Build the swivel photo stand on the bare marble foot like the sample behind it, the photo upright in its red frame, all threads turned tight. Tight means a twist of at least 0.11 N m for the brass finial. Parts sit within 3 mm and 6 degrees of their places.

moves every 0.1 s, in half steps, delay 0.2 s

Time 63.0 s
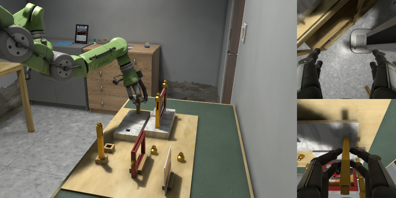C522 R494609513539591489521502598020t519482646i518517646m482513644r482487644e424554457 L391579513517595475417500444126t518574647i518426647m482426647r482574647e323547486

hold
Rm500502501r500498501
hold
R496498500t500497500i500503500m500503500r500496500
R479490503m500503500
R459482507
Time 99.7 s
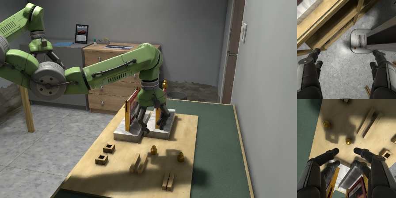C522 R507610451505600502404505472036t519474647i518526647m482526646r482474646e431556426 L391579513517595475417500444126t518574647i518426647m482426647r482574647e323548486

hold
R498496501500500500500
hold
hold
hold
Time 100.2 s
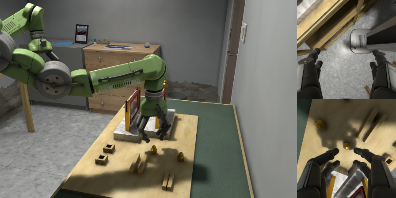C522 R507616450500600500405500470036t519474647i518526647m482526646r482474646e433556427 L391579513517595475417500444126t518574647i518426647m482426647r482574647e323548486

hold
R496514502t500501500i500499500m500499500r500501500
R496532502
R496544502
R497544499t500502500i500498500m500498500r500502500
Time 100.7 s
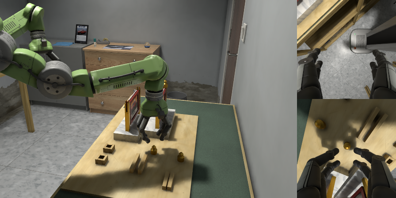C522 R507618451500600500405500470035t519474647i518526647m482526646r482475646e433556427 L391579513517595475417500444126t518574647i518426647m482426647r482574647e323548486

R498536501t500504499i500495499m500495499r500505499
R500524500t500501500i500499500m500499500r500501500
R497512499499500498500
hold
hold
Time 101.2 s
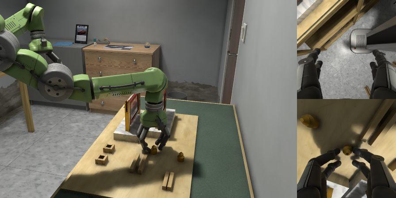C522 R507628451500600500405500470029t519478646i518522646m482522646r482478646e434558427 L391579513517595475417500444126t518574647i518426647m482426647r482574647e323548486

Rt500502500i500498500m500498500r500502500
Rt500505500i500492500m500492500r500507500
Ri500490500m500491500r500509500
Rt500505500i500495500m500496500r500504500
Rt499500500i500501500m500496500r500504500
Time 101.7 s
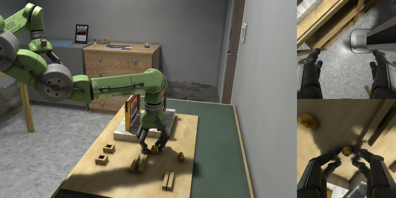C522 R507628451500600500405500470029t519478646i518523646m482522646r482478646e433558427 L391579513517595475417500444126t518574647i518426647m482426647r482574647e323548486

Rt500506498i500491497m500494498r500506498
Rt500512495i500481492m500485494r500514494
Rt500517493i500474488m500480490r500520490
Ri500476489m500485492r500515492
Rt500517494i500476490m500488495r500512495
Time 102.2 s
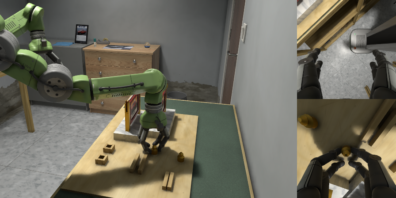C522 R507628451500600500405500470020t518481646i518517647m482510644r482490644e433559427 L391579513517595475417500444126t518574647i518426647m482426647r482574647e323548486

Rt500517493
hold
hold
R497478499500498500500
R496454500500492500500
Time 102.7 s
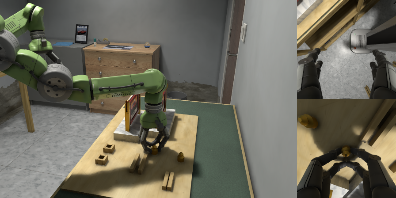C522 R507628451500600500405500470019t518482646i518517646m482505643r482494643e433558427 L391579513517595475417500444126t518574647i518426647m482426647r482574647e323548486

R493432503500472500500
R486420508500448500500
R480418513500434500500
R475424518498428501500
R471432519498424501500
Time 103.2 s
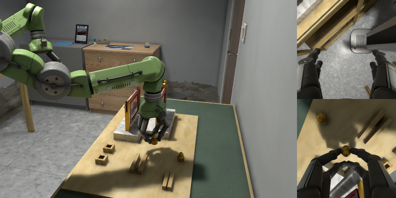C522 R505616451501600500413501451019t518482646i518517646m482505643r482494643e432556427 L391579513517596475417500444126t518574647i518426647m482426647r482574647e323548486

R468438523499424503500
R467442523501424502500
R465444524501424502500
R462448523498424501500
R461450526498424501500
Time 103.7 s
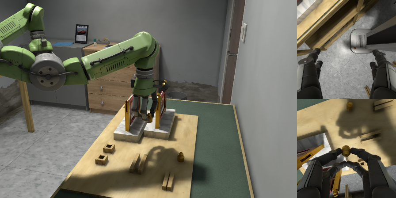C522 R499600456500600500456500410019t518482646i518517646m482505643r482494643e428550428 L391579513517595475417500444126t518574647i518426647m482426647r482574647e323548486

R457450527500424500500
R455452531501426502500
R453458532501432502500
R455468531500440500500
R461488526500450500500
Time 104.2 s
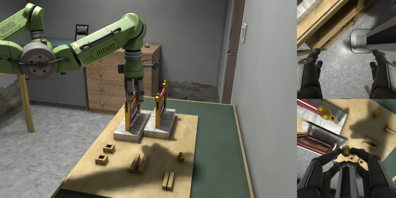C522 R489586463501600500524500403019t518482646i518517646m482505643r482494643e421542429 L391579513517595475417500444126t518574647i518426647m482426647r482574647e323548486

R468506521498462501500
R480518513498476501500
R490524507501488502500
R496516502
hold
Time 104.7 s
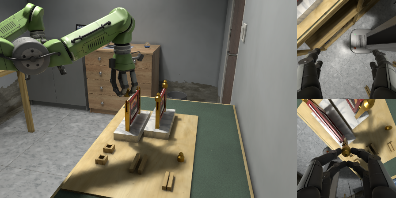C522 R479583470501600499565499424019t518482646i518517646m482505643r482494643e416540430 L391579513517595475417500444126t518574647i518426647m482426647r482574647e323548486

hold
Ri499476490
Ri499476490
Ri499476490
Ri499476490
Ri499476490
Ri498476489
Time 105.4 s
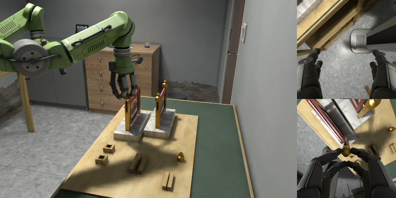C522 R478585471500600500567500426019t518482646i518517647m482505643r482494643e416541430 L391579513517595475417500444126t518574647i518426647m482426647r482574647e323548486

Ri498476489
Ri498476489
Ri498476489
R497502499499500498500i498476489
R499506498498500496500i498476489
R499508498i498476489
R498508501499500498500i498476489
R498508501499500498500i498476489
R497508499i498476489
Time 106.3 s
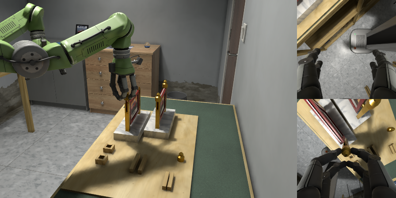C522 R479586471501600499567499426019t518482646i518517647m482505643r482494643e415542429 L391579513517595475417500444126t518574647i518426647m482426647r482574647e323548486

R499508498i498476489
R499508498i498476489
Ri498476489
Ri498476490
Ri498476490
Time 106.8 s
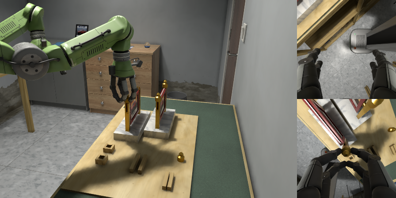C522 R479589471502600499567498426019t518482646i518517647m482505643r482494643e415543429 L391579513517595475417500444126t518574647i518426647m482426647r482574647e323548486

Ri498476490
R497502499498502501500t500519492i498473487m500485492r500515492
R496502502498520501500t500527487i498463479m500475484r500525485
R493502505500544500500t501528485i498461477m500474482r500526483
R492502508500574500500t501529485i498460477m500473482r500526483
R491502510500598500500i498460477r500526483
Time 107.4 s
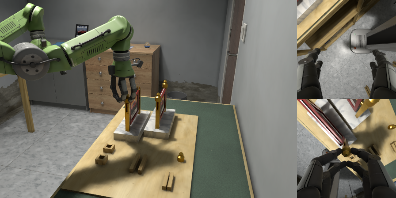C522 R478589471502600498559497420018t518483646i518517646m482505643r482495642e415543430 L391579513517595475417500444126t518574647i518426647m482426647r482574647e323548486

R496502515501608502500t500528486i498460477m500474483
R498502516503612501500i498460477
R502502514502612499500i498460477
R504502514500612500500i498460477e514508511
R507502512501612502500i498460477e514498511
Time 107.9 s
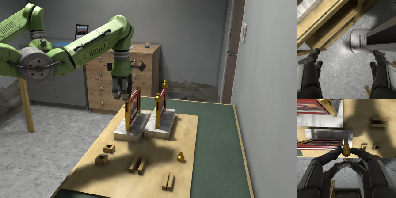C522 R478589475500600498474499404018t519483646i518517646m482505642r482495642e417547432 L391579513517595475417500444126t518574647i518426647m482426647r482574647e323548486

R508502509501612502500i498460477e515498509
R511502506500612500500i498460477e514500507
R513502505502612499500i498460477e514504507
R513502501502612499500i498460477e512504503
R514502496502612499500i498460477
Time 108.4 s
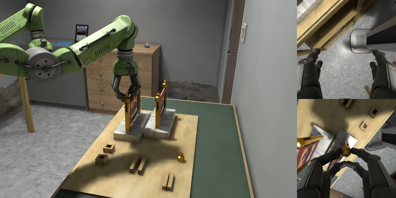C522 R480589478499600499404498471018t519483646i518517646m482505642r482495642e421548435 L391579513517595475417500444126t518574647i518426647m482426647r482574647e323548486

R515502494500612500500i498460476e511504500
R514502492501612502500i498460476e511504500
R510502489503610501500i498460476e507506495
R507502486502610499500i498460477
R506502484500612500500i498460476e499508492
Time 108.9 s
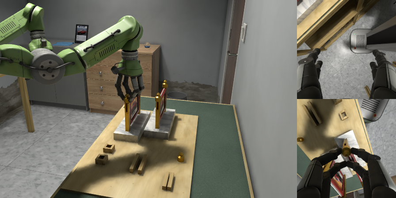C522 R485589477499600501425498566017t519483646i518517646m482505642r482495642e424549436 L391579513517595475417500444126t518574647i518426647m482426647r482574647e323548486

R504502483500612500500i499460477e496502491
R499502483502612499500i499460476e493506488
R496502482502610499500i499460476e491510489
R493502484500612500500i499460476e489508490
R491502484500612500500i499460477e487506490
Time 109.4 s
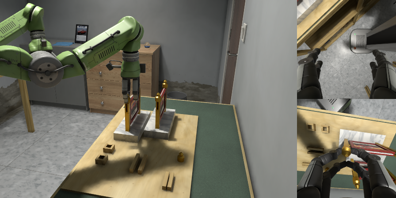C522 R486589473501600502516498599017t519483646i518517646m482505642r482495642e424550434 L391579513517595475417500444126t518574647i518426647m482426647r482574647e323548486

R487502486502612499500i499460477e484504489
R484502489502608499500i499460477e484504489
R486502493500592500500i499460476e487504495
R489502494500568500500t500523490i499466483m500478487r500522487e492504497
R492502497500538500500t500509497i500486495m500491496r500509496e495502498
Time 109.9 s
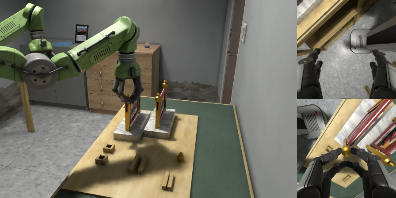C522 R484589470502600501591497541018t519483646i518517647m482505642r482495642e420551431 L391579513517595475417500444126t518574647i518426647m482426647r482574647e323548486

R497502497500512500500t500499500i500500501m500501500r500499500
R502502499498482501500t500499500i500501500
R504502500498456501500t500499500i500501500m500501500r500499500
R508498503498426501500t500498500i500501499m500501500r500498500
R510498507498404501500t500495499i500504499m500506500r500494500
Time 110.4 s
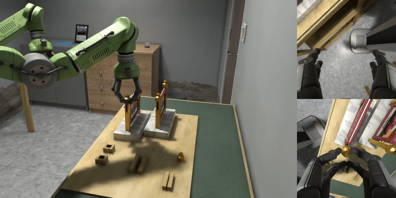C522 R483590469502600501597498523022t519481646i518519648m482507643r482493643e419551431 L391579513517595475417500444126t518574647i518426647m482426647r482574647e323548486

R510496509497394499500t500494500m500512502r500489502
R509496511498392501500t499496501m500513503r500488503
R506496513498392501500t499500501i500501500r500491503
R502496514500392500500t500502500m500506501r500494501
R498498516500392500500t500502500m500503501r500497501
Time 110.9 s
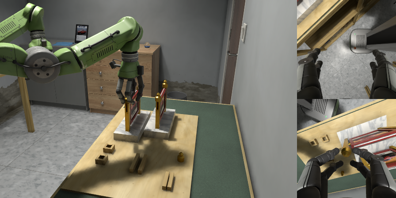C522 R486589472500600500540500592032t519475647i518523647m482518645r482482645e422546432 L391579513517595475417500444126t518574647i518426647m482426647r482574647e323548486

R496500515500392500500
R493498514500392500500
R490498513500392500500
R488498512500392500500
R484500509500392500500
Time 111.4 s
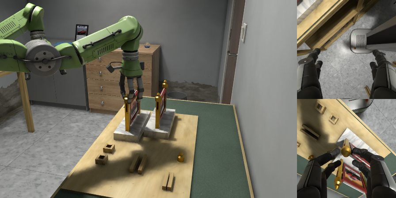C522 R485589476500600500445500584030t518477647i518523647m482523647r482477647e422542434 L391579513517595475417500444126t518574647i518426647m482426647r482574647e323548486

R483500505500392500500
R484498503499392498500
R482498499499392498500
R481498497500392500500e489496494
R484498494500392500500e490506493
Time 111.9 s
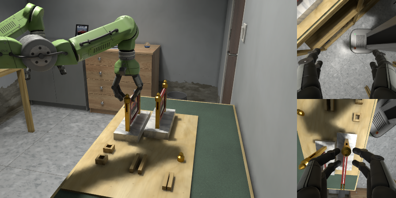C522 R482589478501600500400501500030t518477647i518523647m482523647r482477647e420538434 L391579513517595475417500444126t518574647i518426647m482426647r482574647e323548486

R485498491500390500500e490510493
R485500487498390501500e490508491
R489500485498392501500e490506491
R493500484500392500500e492506491
R495498483500394500500t500503500i500498500m500497500r500502500e494510492 Le500498500
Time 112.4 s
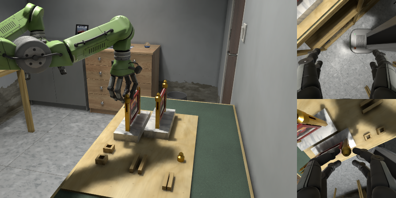C522 R478589476500600500445500416030t518477647i518523647m482523647r482477647e416539432 L391579513517595475417500444126t518574647i518426647m482426647r482574647e323548486

R496498486500412500500t500506500i500495500m500495500r500505500e495504493
R498500490500434500500m500495500r500505500e496496495
R499500494500462500500t500506500i500495500m500495500r500505500e499494498
Rt500500499i500499500m500495500r500505500
Rt500510496i500486495m500487495r500513495
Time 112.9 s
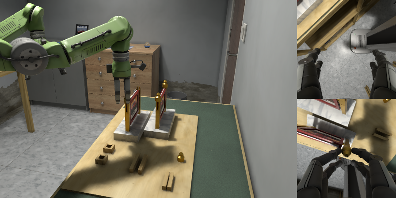C522 R477589473500600500519500402022t518482647i518520647m482518647r482482647e415540430 L391579513517595475417500444126t518574647i518426647m482426647r482574647e323547486

R497498499500500500500t500519491i500472487m500475487r500525487
Rt500526487i500464480m500470481r500530481
Rt500524488i500466482m500479487r500521487
R497496499500506500500t500526487i500464480m500477487r500523487
R498496501499524498500t500527486i500462478m500476485r500524485
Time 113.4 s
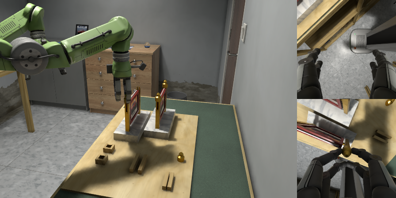C522 R477590473500600500522500403018t519484646i518518646m482505641r482495641e415539430 L391579513517595475417500444126t518574647i518426647m482426647r482574647e323548486

R498496505499548498500t500528486i500461478m500475485r500525485
R499496512502578499500
R502498514502598499500
R505496515500606500500
R506496513500608500500
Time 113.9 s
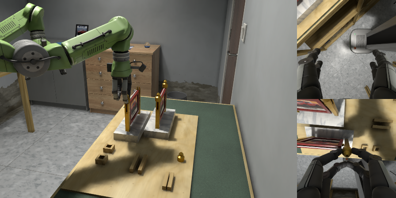C522 R477590474500600500489500401018t519484646i518518646m482505642r482495642e415541430 L391579513517595475417500444126t518574647i518426647m482426647r482574647e323548486

R509496511502610499500
R510496509501610497500
R513496505500608500500
R513498501500608500500
R514496498500608500500
